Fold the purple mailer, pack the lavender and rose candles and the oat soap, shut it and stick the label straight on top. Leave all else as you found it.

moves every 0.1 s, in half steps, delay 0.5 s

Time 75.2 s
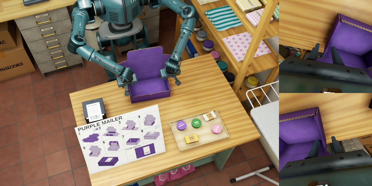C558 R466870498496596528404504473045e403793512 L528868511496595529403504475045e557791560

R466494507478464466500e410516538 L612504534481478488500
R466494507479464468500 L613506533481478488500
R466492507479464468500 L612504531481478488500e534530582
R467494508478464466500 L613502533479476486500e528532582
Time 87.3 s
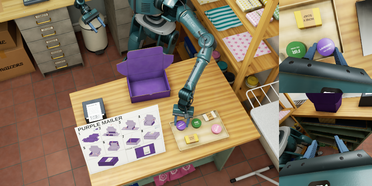C558 R422859601563549440430500428058e387807705 L542887440494594466402500517055e576805520

L414492580500554500500e512496511
L414500583500556500500
L412502585501556501500
L415504585503556500500
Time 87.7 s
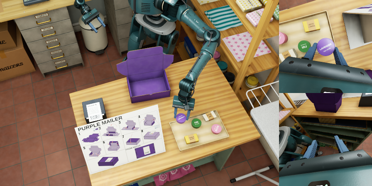C558 R422859601563549440430500428058e387807705 L540865443492594466403500523055e583801524

L415502585501556499500
L415502588500554500500
L416502586501554501500e474490483
L418502585501556501500e464484478
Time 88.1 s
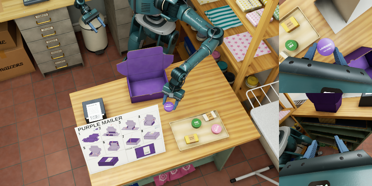C558 R422859601563549440430500428058e387807705 L522861459480594471418500558055e587801527

L418502585501556501500e456486475
L424502580501550501500e454486476
L454500550500530500500e467492484
L485500516500510500500
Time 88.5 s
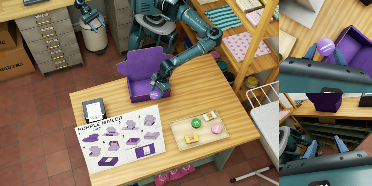C558 R422859601563549440430500428058e387807705 L504862478471594482449501586055e584800525

L500500500
hold
hold
L500500500500500500500
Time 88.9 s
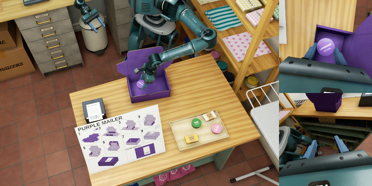C558 R422859601563549440430500428058e387807705 L486863496466594496489500599055e575797520

L500522497
L500564494
L500588494
L500588497
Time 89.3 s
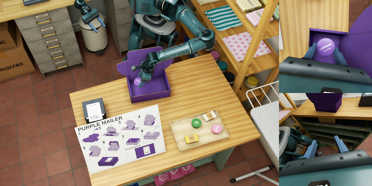C558 R422859601563549440430500428058e387807705 L484863498466594498493500600055e574797519

L501572499e478514490
L500556500
L500534500499500501512
L501516501
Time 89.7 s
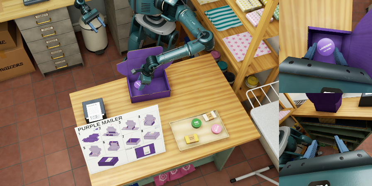C558 R422859601562549440430500428058e387807705 L484872498466594498493500600055e572799518

L501502499500500500500
hold
L500500500
hold
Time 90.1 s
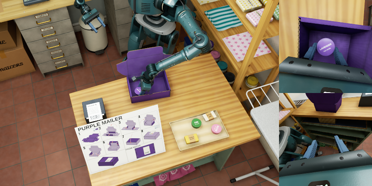C558 R422859601562549440430500428058e387807705 L483887497466594498493500600055e568802516

hold
L500444500
L500390497
L515376489500492500500
L534396478501484499503
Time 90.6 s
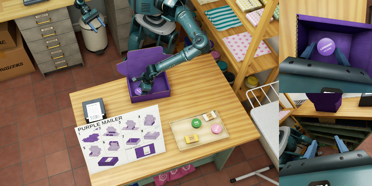C558 R422859601563549440430500428058e387807705 L484888497466594498493500600067e568803516

L567440455500468500500
L597484437500454500500
L613506431500448500500
L614510429500448500500
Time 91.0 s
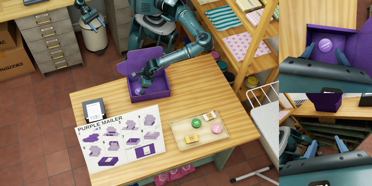C558 R422859601563549440431500428058e387807705 L484872497465594497492500600067e571800518

L614510429501448499500
L613510431500448497500
L614510429499448499500
L614510429499448499500
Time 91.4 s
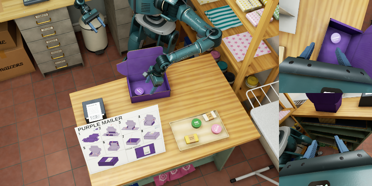C558 R422859601563549440431500428058e387807705 L501862486468594488465500594070e584800525

L615508431499448499500
L614508432499448499500
L615508431500448500500
L615508431499448499500
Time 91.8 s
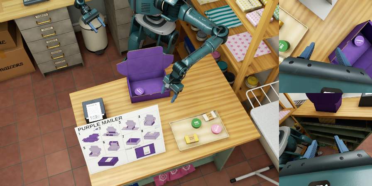C558 R422859601563549440430500428058e387807705 L526864471475594477431500573070e594805534

L614508432499448499500
L612508434499450499500
Re501500501 L608506438499452499500e464486466
L602506440499454499500
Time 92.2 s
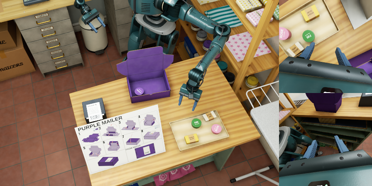C558 R422859601563549440430500428058e387807705 L552866456486594469408500540070e598806537

L575498454497466497500
L528502483
L503500497
hold
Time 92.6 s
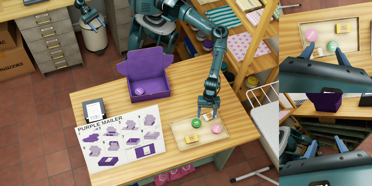C558 R422859601562549440430500428058e387807705 L577868441499594467400499502070e594805533

L499502499500500500500
L500524497500496500500
L505554493500494500500
L506570492500494500500
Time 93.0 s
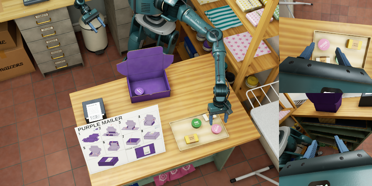C558 R422859601563549440430500428058e387807705 L589869434506594467401500483070e586803527

L503570494500494500500
L501558499
L501546499
L500528500
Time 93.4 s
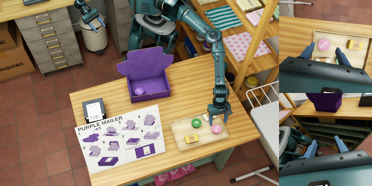C558 R422859601563549440430500428058e387807705 L590872434507594467402500481070e585804526

L500510500
hold
L500500500499500499480
hold
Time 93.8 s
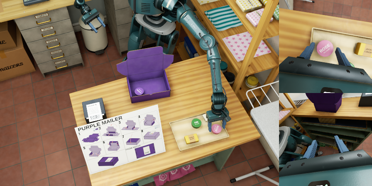C558 R422859601563549440430500428058e387807705 L590887433507594467403500478070e579810522

L500500500500500500500
hold
L500500500
hold
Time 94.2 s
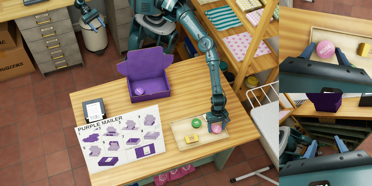C558 R422859601563549440430500428058e387807705 L590889433507594467403500478070e577812521

hold
L500450500
L496400501
L485384511501506501500
L471398521501514501500
L444438542501526501500
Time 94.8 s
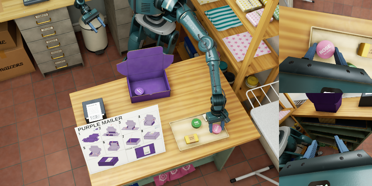C558 R422859601563549440430500428058e387807705 L590889433508594467403500478055e577812521

L418476561500540500500
L403494571500546500500
L398500575501548501500
L397502577503550503500
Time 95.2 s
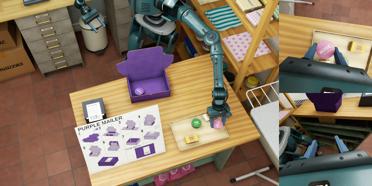C558 R422859601563549440430500428058e387807705 L589872434507594467402500480055e585805525

L397504580503550503500
L397504580501548501500e510510518
L400502580503548500500e505510509
L400502580503550500500
